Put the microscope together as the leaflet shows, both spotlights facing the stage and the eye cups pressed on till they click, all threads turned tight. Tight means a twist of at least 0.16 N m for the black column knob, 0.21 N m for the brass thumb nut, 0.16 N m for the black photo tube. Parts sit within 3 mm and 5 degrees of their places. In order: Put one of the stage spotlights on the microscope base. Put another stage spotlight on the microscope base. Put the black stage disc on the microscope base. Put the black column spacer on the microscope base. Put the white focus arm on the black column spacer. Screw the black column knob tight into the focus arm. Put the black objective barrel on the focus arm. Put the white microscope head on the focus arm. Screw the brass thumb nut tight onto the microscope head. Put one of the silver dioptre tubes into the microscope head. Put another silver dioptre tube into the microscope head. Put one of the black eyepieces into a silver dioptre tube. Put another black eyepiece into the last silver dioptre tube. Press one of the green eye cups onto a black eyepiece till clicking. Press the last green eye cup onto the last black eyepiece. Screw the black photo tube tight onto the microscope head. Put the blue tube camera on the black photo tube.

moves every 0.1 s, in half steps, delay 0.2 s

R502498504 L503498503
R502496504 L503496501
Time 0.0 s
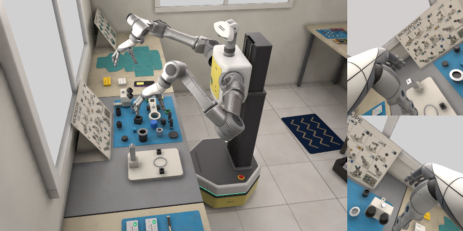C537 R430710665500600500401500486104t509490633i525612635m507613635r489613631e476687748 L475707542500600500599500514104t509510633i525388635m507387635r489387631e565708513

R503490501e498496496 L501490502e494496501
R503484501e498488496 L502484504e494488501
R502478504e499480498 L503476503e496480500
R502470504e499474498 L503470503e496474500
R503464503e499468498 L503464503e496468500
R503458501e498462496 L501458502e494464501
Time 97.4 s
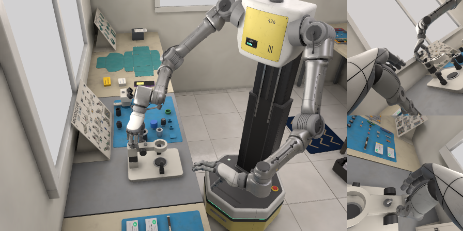C537 R460744525499600500464500407038t514525634i526579635m507580636r489543571e500685632 L536743472430567527562575476104t509510633i525388635m506387635r489387631e645700506

R441500514m499490498
R457502460i498491500
R491496439i498492499m500499500
R534494468i499498500m500501501
R554498488i500501500
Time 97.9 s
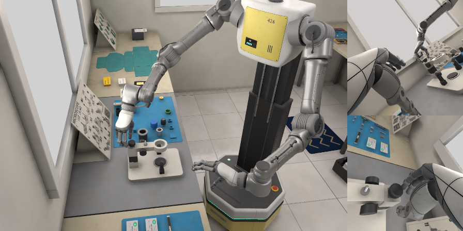C537 R446744526501600500464500407039t514523634i526580635m507577635r489543571e496679626 L536743472431567527562574476104t509510633i525388635m506387635r489387631e646700506

R557496471i501501500m500501500
R554498484t501508500
R554498534t502512500
R525500563
R475498548t500501500
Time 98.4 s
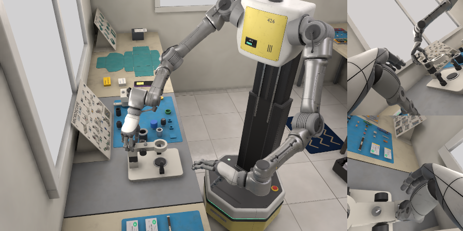C537 R458744520500600500464500407041t514521634i526578635m507578635r489543571e500684628 L536743472431567527562574476104t509510633i525388635m506387635r489387631e645700506

R441498530t500498500
R429500537m498494499
R441500514i499499500m498489498
R457502460i497491500
R491498439i498492499m500499500
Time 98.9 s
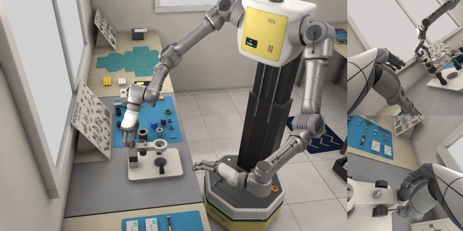C537 R452743529500600499465500406045t514523634i528587636m507582636r489543571e497682632 L537743472430567527562575476104t509510633i525388635m506387635r489387631e646700506

R533494466i500498500m500502501
R555496487e509514505
R557496471i500501500m500501500
R552496484t501509499i500501500
R554498534t502512499
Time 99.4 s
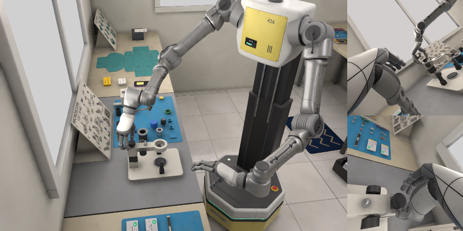C537 R451744522500600501464501407046t513516635i526577635m507578636r489543571e498680624 L536743472431567527562574476104t509510633i525388635m506387635r489387631e645700506

R525500563
R475498548t500501500
R441498530t500498500
R429500537
R441500514m499490498
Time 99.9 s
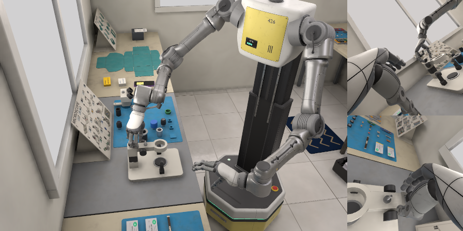C537 R457744527500600499465499406042t514525634i526578635m508587637r489543571e498683632 L537743472430567527562575476104t509510633i525388635m506387635r489387631e646700506

R457500460i498490499m500494499
R491496439i499492499m500499500
R534496468i500499500m500501500
R555498487
R556496469
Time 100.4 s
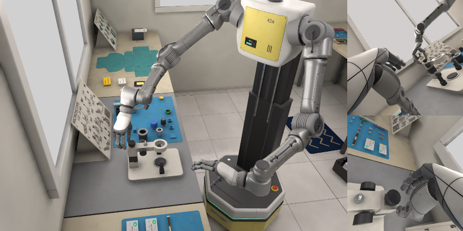C537 R446744523501600500464500407038t514523634i526578635m507577635r489543571e497678622 L536743472431567527562574475104t509510633i525388635m506387635r489387631e645700506

R552496484t501508500i500501500
R552498536t502512500
R525500563
R476498545t500501500
R453498512t500498500
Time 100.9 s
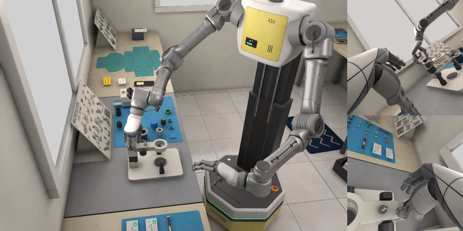C537 R460744524500600500464500407038t514524634i526579635m507578635r489543571e500685632 L536743472431567527562575476104t509510633i525388635m506387635r489387631e645700506

R460500493
R481500486m498492499
Rm499495499
Rm500499500
R503496503m500501500
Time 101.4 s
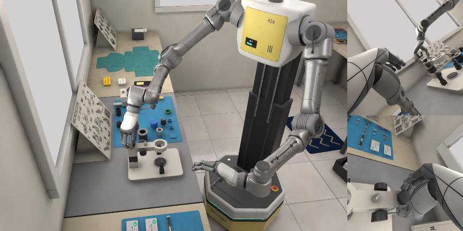C537 R453745525500600500464500407040t514523634i526579635m507579635r489543571e498682628 L536743472431567527562574476104t509510633i525388635m506387635r489387631e645700506

hold
Rm500501500
hold
R500500500
hold
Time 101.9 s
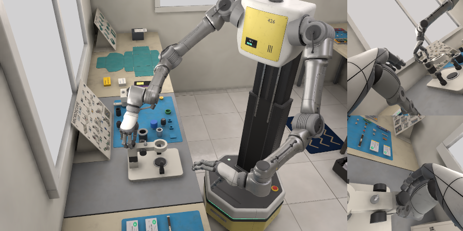C537 R453744525500600500464500407040t514523634i526579635m506578635r489543571e498682628 L536743472431567527562574476104t509510633i525388635m506387635r489387631e645700506

R503498501
hold
hold
R506498515
R505498528
R483498538
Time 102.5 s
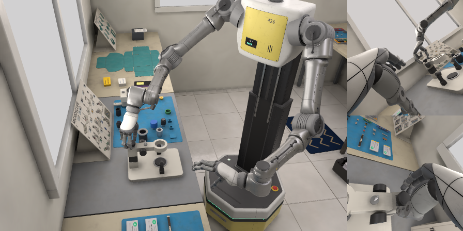C537 R453744525500600500464500407040t514523634i526579635m506578635r489543571e498682629 L536743472431567527562574476104t509510633i525388635m506387635r489387631e646700506

R458498535
R454500489i498492500m500496500
R471500438i498489499
R513496444e507486436
R549496481i500500499
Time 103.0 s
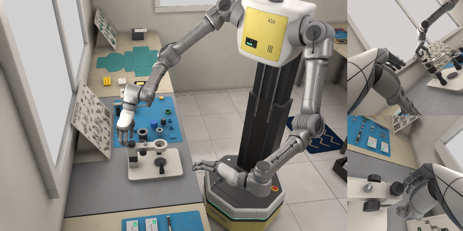C537 R446745526501600500464500407040t514523634i525579636m506578635r489543571e497679623 L536743472431567527562574476104t509510633i525388635m506387635r489387631e646700506

R558496484i500502500
R556496469t501506499
R554494505t502510499m500501500
R546498552t502512499
R501500558t501504500
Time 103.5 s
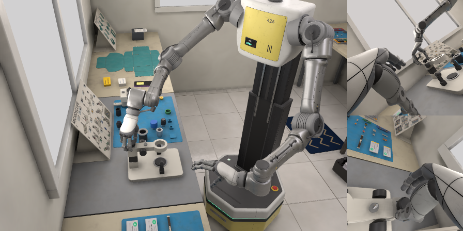C537 R456744519500600500464500407044t513518634i525578635m507578636r489543571e499683625 L536742473431567527562574475104t509510633i525388635m506387635r489387631e646700506

R454498535t500499500
R432498529
R429500532m498491498
R446500490m499490498
R469498442i498489499m500497499
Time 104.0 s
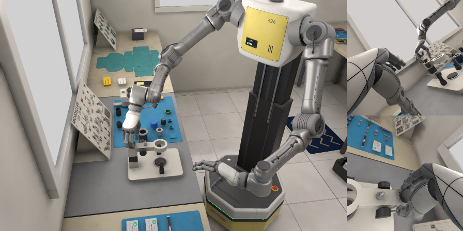C537 R452744528500600500465500406045t514523634i527586636m507583636r489543571e496681632 L537743472430567527562575476104t509510633i525388635m506387635r489387631e646700506

R514494446i500496500m500501500
R546494485i500499500
R546496515i500501500
R530494520t501504500
R510496513t501504500
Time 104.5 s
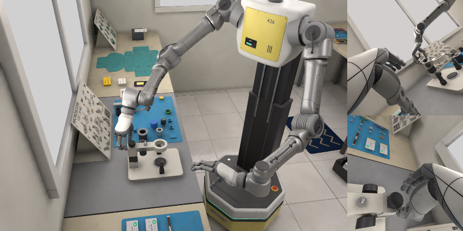C537 R449745523500600501464501407043t513519634i525577635m507578635r489543571e497680624 L535743472431567527562574476104t509510633i525388635m506387635r489387631e645700506

Rt500501500
hold
hold
R503496503
hold
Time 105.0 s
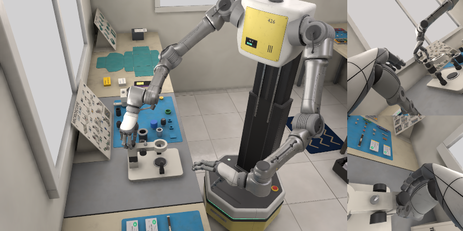C537 R453745524500600500464500407039t514523634i525578635m507578635r489543571e498682628 L536743472431567527562574476104t509510633i525388635m506387635r489387631e645700506

Rt500503500i500497500m500497500
R501496502t501505500i500496500m500495500
R501496502
R501498502t501504500i500496500m500495500
Rt500499500i500496500m500495500
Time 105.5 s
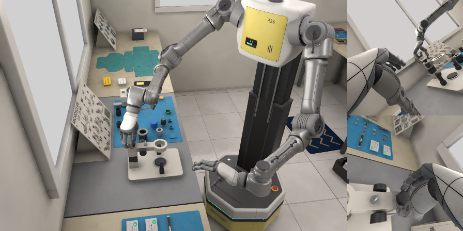C537 R453744525500600500464500407033t514526634i525575635m507575635r489543571e498682628 L536743472431567527562574476104t509510633i525388635m506387635r489387631e646700506

Ri500496500m500501500
Rt501511498i500496499m500496498r500500499
Rt502523494i499491497m500490496r500500497
Rt502524493i499490497m500489496
Rt502521494r500500497
Rt502521494r500500497
Rt502522494i498489497m499488496r500500497
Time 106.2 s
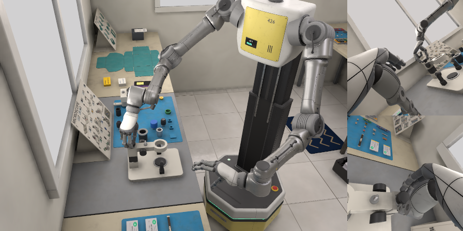C537 R453744525500600500464500407028t515528634i526572635m507573635r489543569e498682628 L536743472431567527562574476104t509510633i525388635m506387635r489387631e646700506

Rt502522493r500500497
Rt502522493r500501497
Rt502526492i498488497m500488496r500501497
Rt502529491i498486496m500486495r500501497
Rt503530490
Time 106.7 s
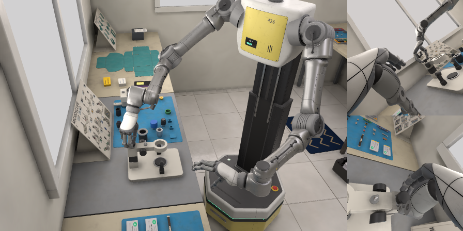C537 R453744525500600500464500407028t515528634i526572635m506572635r489544564e498682628 L536743472431567527562574476104t509510633i525388635m506387635r489387631e646700506

Rt503530489m499485494r500501498
Rt502530489
Rt502530489r499502499
R503498501500504500500t502529490
R503498501500518500500t502529490
R503498501500532500500t502529489i498485495
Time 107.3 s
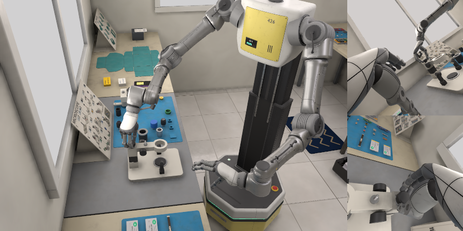C537 R453744525500600500463500407027t515529634i526572635m506572635r489547560e498682628 L536743472431567527562574476104t509510633i525388635m506387635r489387631e646700506

R503498501500538500500t502529489
R503498501500540500500t502530489
R503498501500540500500t502530490i497486496e523518482
R503498501501540502500t502530490
R503498501501540502500t502530490
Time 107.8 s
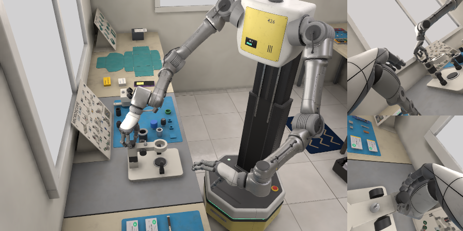C537 R453744525501600500439500421027t515528634i527571635m506572635r488547560e503687627 L536743472431567527562574476104t509510633i525388635m506387635r489387631e646700506

R503498501500538500500t502530489
R503500503500526500500t502530489
Rt502530490
Rt502529490
Rt502529490
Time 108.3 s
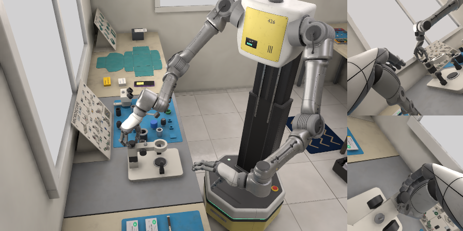C537 R453744524501600499419500441027t515529634i526570635m507573635r488547560e508691622 L536743472431567527562574476104t509510633i525388635m506387635r489387631e646700506

R500498504t501522493i498491497m500487495
Rt500508498i499497499m500495499
Rt500499500i500501500m499500500
Rm499500500
R500498504i500501500m500501500
Rt500499500
Rt500498500i500502500m500503500
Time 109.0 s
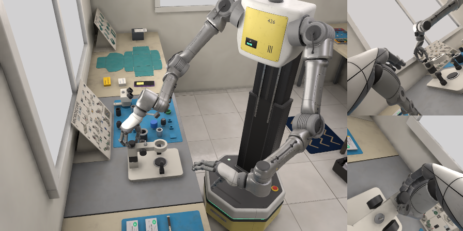C537 R453744524500600500419500442031t515527634i526572635m506575636r488547560e508691622 L536743472431567527562574476104t509510633i525388635m506387635r489387631e646700506

Rt499493500i499507500m500507500r500499503
R502494504t499491500i499512500m500509500r501497506
R502476504t498490500i499512500m500510499r501497507
R502458506t498490500i500511500m500510499r500498507
R505450526500494500500t498490500i500510500m500511500
R507454551500486500500t498491500i500509500m500509500r500500503
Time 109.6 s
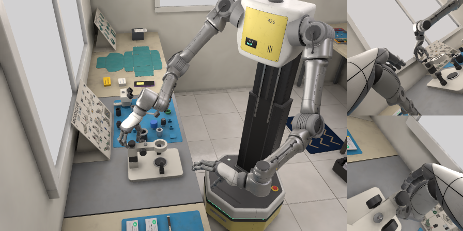C537 R453742525500600500419500442050t513518634i525584635m507585636r489544566e508691622 L536743472431567527562574476104t509510633i525388635m506387635r489387631e646700506

R509478577500476500500m500505500
R510506594500466500500r500500501e479494604
R509528598500462500500r500500501e482490610
R510538594499462498500
R510544589501464497500
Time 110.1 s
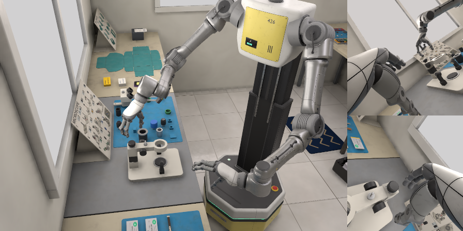C537 R455736542499600500432499427073t511506634i525596635m507596635r489543571e503689647 L536743472430567527562575476104t509510633i525388635m506387635r489387631e645700506

R511546587499464498500
R510552585499462498500
R509556583499462498500
R508554575500466500500
R508554564500472500500
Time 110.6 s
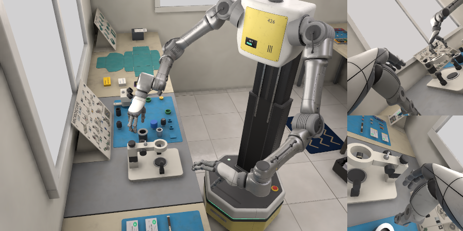C537 R457747563499600500458499409074t511506634i525596635m507596635r489543571e502685667 L536743472431567527562574476104t509510633i525388635m506387635r489387631e645700506

R505550548499480498500
R504546535499488498500
R504538520
R504528509500498500500
R503514503
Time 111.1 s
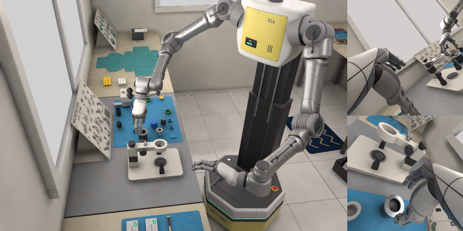C537 R459763578500600499480499402074t511506634i525596635m507596635r489543571e501680676 L536743472431567527562574476104t509510633i525388635m506387635r489387631e645700506

R503502501
hold
hold
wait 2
Re506510493
Re525532492
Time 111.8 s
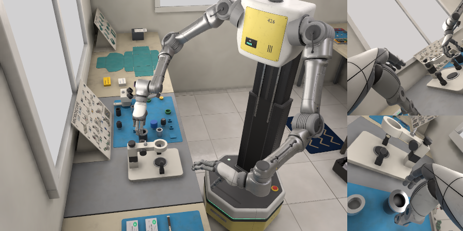C537 R459766579500600499480499402074t511506634i525596635m507596635r489543571e501681675 L536743472431567527562574476104t509510633i525388635m506387635r489387631e645700506

Re541550489
Re549558483
Re551558476
R502498499e552556469
Re552554463
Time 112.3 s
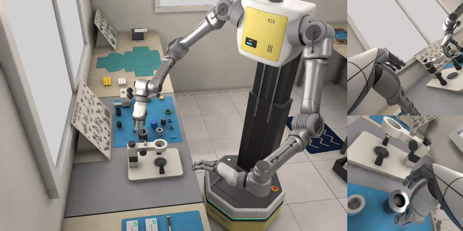C537 R459766579500600499480499402074t511506634i525596635m507596635r489543571e509690674 L536743472431567527562574476104t509510633i525388635m506387635r489387631e645700506

Re542542467
R503498501
hold
hold
R503500501i500499500
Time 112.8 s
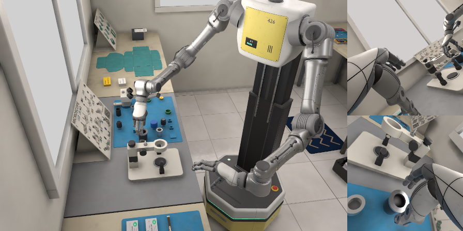C537 R459766579500600499480499402074t511506634i525596635m507596635r489543571e520701668 L536743472431567527562574476104t509510633i525388635m506387635r489387631e645700506

R503508501t501503500i500495500m500496500
R504518500502500499500t501505500i500494500m500495500
R504520500i500494500m500495500
R503514501t501504500i500495500m500495500
R503506501t501504500i500495500m500495500
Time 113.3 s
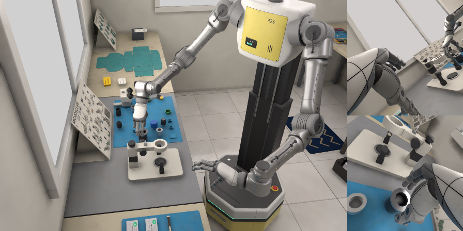C537 R460768579500600500480500402066t512509634i525591635m507593635r489543571e520701668 L536743472431567527562574476104t509510633i525388635m506387635r489387631e645700506

R503500501t501504500i500495500m500495500
Rt501504500i500495500m500495500
Rt501504500i501500500m500495500
Rt500499500i500501500m500495500
Rt500504500i500498500m500499500
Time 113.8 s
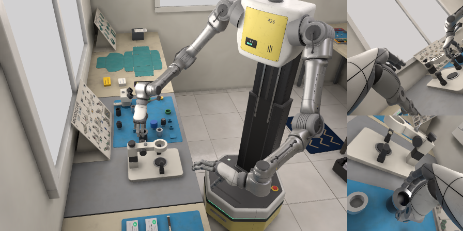C537 R460770579500600500480500402055t513514634i526584635m507586635r489543571e520702667 L536743472431567527562574476104t509510633i525388635m506387635r489387631e645700506

Rt501512499i499493500m500495499r500500497
Rt501521497i499490499m500492498
Rt501520497i499490499m500491498r500500497
Rt501521496i499488498m500489497r500500497
Rt501520496r500500497
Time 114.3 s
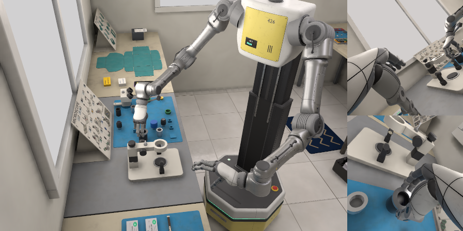C537 R460770579500600500480500402051t513517634i526584636m507585635r489544568e520702667 L536743472431567527562574476104t509510633i525388635m506387635r489387631e645700506

Rt501520496m500489497r500500497
Rt501520497r500501497
Rt501520497m500489498r500501497
Rt501521497r500501497
Rt501521497r500501497
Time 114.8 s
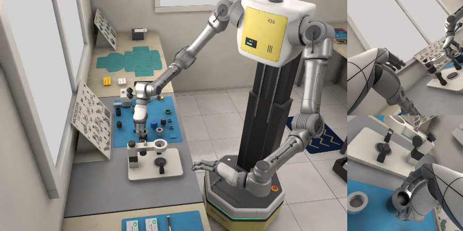C537 R460770579500600500480500402051t513517634i526583635m507584635r489544564e520702667 L536743472431567527562574476104t509510633i525388635m506387635r489387631e645700506

Rt501521497
Rt501521496r500501498
Rt501521496r500501499
Rt501521496
R503488501t501521496
R502472499t501521496
R504452494501498502500t501521496
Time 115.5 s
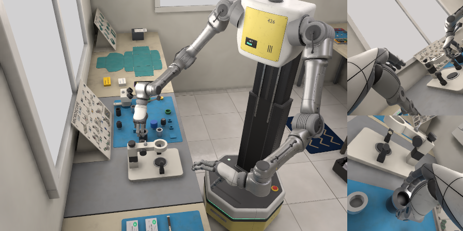C537 R460770579500600500480500402051t513517634i526583635m507584635r489546560e520702667 L536743472431567527562574476104t509510633i525388635m506387635r489387631e645700506

R511432485501492502500t501521496
R520420470500486500500t501521496
R528414453500482500500t501521496e473484479
R535416439500480500500t501521496
R540422431500478500500t501521496
